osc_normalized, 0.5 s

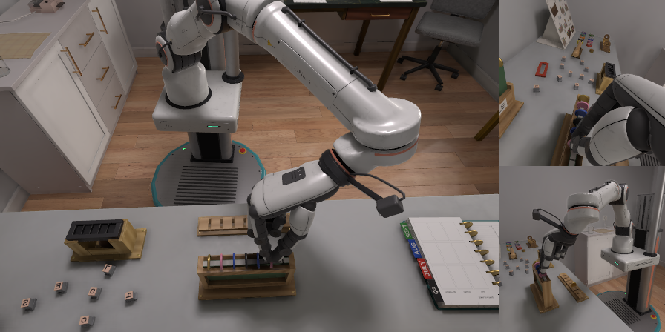R 692 298 155, 36 -7 -93, -6 -100 6, 0, tips 22 59 176, 24 72 178, 9 62 96, -14 57 86, -30 57 78. Camera 888 264 657, -63 -3 -78, -4 100 0

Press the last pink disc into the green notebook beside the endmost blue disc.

[0.002, 0.000, 0.098, 0.000, 0.000, 0.000, 1.00, 0.000, 0.000, 0.000, 0.000, 0.000, 0.000, 0.000, 0.000, 0.000, 0.000, 0.008, -0.001, 0.000, 0.000, 0.000]
